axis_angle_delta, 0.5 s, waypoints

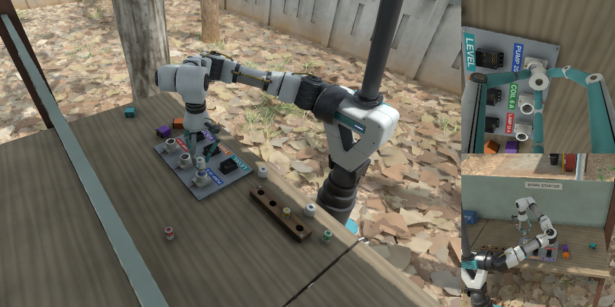R 547 -246 127, 1 1 -100, 95 -33 0, 29, tips 0 -19 199, 19 11 199, -18 11 199. Base. Camera 897 378 775, -46 -60 -65, -80 60 1

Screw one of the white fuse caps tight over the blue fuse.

position: -0.6 -1.0 -0.5; rotation: -0.19 0.17 0.97 3.2; gripper: 1.4; thumb: 0.0 1.1 -0.3; index: -1.9 -1.1 -0.7; middle: 1.9 -1.0 -0.7
base: 0.0 0.0 0.0
